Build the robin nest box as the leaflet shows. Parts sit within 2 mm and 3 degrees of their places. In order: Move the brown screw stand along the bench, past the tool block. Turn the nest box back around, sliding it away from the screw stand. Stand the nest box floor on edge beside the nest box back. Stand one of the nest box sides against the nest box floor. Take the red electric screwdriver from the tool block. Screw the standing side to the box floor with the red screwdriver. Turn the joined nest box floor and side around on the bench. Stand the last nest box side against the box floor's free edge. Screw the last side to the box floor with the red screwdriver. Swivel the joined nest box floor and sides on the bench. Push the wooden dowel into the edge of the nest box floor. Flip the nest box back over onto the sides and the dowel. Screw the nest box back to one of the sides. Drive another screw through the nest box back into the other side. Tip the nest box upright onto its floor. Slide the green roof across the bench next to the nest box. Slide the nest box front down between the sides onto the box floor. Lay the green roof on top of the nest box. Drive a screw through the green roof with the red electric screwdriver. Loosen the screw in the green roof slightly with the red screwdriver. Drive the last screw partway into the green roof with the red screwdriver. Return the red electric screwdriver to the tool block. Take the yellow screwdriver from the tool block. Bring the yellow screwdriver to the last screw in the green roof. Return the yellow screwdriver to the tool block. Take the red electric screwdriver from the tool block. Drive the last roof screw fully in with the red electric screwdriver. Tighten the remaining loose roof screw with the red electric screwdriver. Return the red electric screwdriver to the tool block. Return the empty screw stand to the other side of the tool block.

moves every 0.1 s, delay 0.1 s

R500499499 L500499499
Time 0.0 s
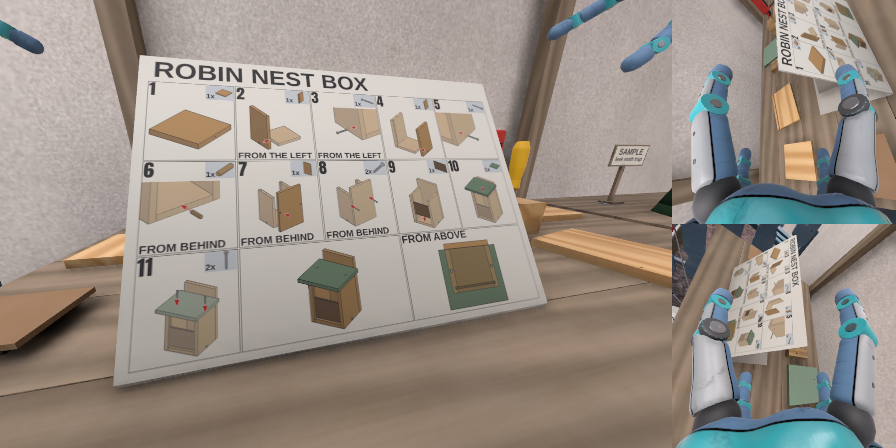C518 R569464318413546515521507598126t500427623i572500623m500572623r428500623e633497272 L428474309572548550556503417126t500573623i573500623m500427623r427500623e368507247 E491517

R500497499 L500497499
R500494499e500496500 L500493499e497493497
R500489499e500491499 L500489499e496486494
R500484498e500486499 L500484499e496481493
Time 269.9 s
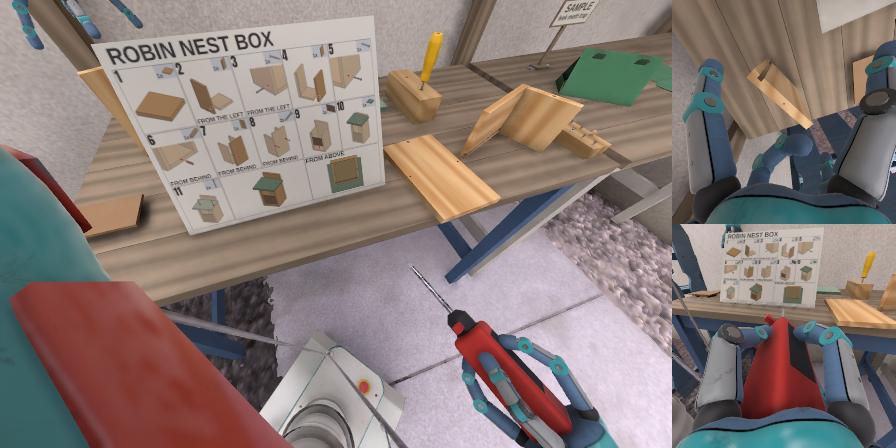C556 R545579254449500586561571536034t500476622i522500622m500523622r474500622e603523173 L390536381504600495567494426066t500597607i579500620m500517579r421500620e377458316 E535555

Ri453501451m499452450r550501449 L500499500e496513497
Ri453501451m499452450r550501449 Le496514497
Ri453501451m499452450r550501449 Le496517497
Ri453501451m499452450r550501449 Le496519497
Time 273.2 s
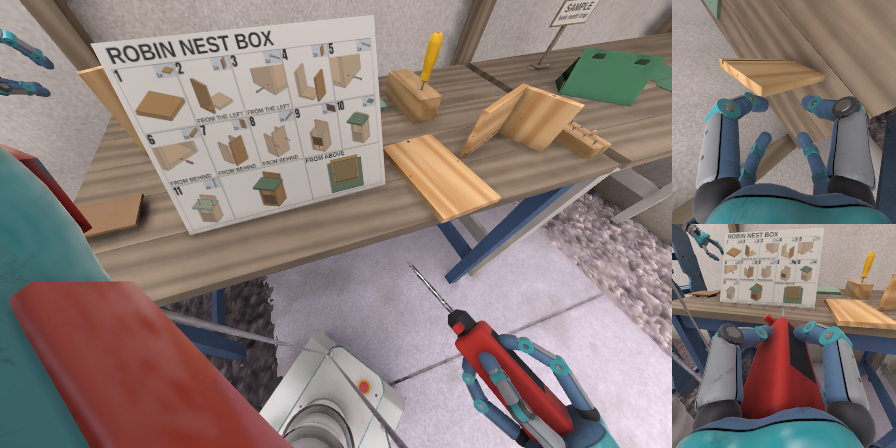C556 R545579254449500586561571536034t500476622i522500622m500523622r474500622e603523172 L368547364549570552528544415056t500535623i534500623m500466623r465500623e366507268 E535555

Ri453501451m499452450 L506522500513510495500
Ri453501451m499452450 L509521502511508495500
Ri453501451m499452450 L510518504509506497500
Ri453501451m499452450 L509514505506504498500
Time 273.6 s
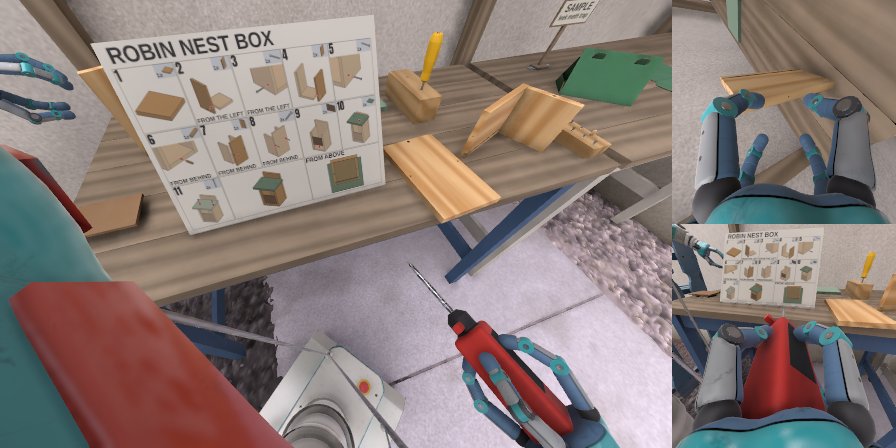C556 R545579254449500586561571536034t500476622i522500622m500523622r474500622e603523172 L371556364561556556521557421059t500536623i536500623m500463623r464500623e372515271 E535555

Ri453501451m499452450 L508510505503502499500
Ri453501451m499452450 L505505504
Ri453501451m499452450 L502502502
Ri453501451m499452450
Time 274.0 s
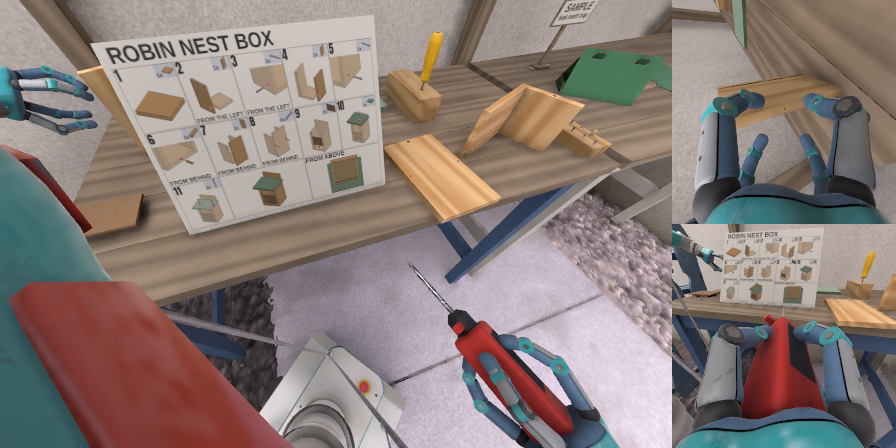C556 R545579254449500586561571536034t500476622i522500622m500523622r474500622e603523172 L374561366563553557520560422059t500536623i536500623m500463623r464500623e375517274 E535555

Ri453501451m498452450
Ri453501451m498452450
Ri453501451m498452450 L501499501t500496499i494500499m500506499r506500499
Ri453501451m498452450 L503501503t500481494i474500491m500527490r527500490
Ri453501451m498452450 L506505506t500495499i493500499m500508499r508500499
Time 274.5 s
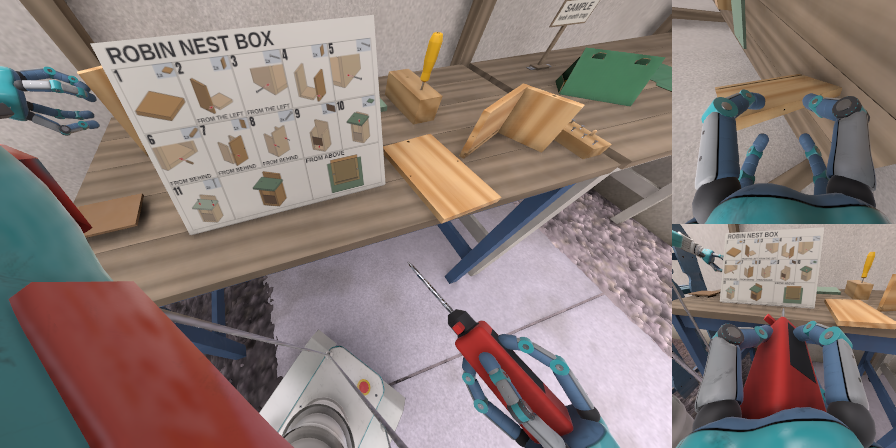C556 R545579254449500586561571536034t500476622i522500622m500523622r474500622e603523172 L375561367563553557520560422046t500530622i529500621m500471621r471500621e375518274 E535555

Ri453501451m498452450 L509508509t500482493i475500489m500525489r525500489
Ri453501451m498452450 L512510512t500508503i512500504m500488504r488500504
Ri453501451m498452450 L514511514m500487504r487500504
Ri453501451m498452450 L514512513i518500506m500482506
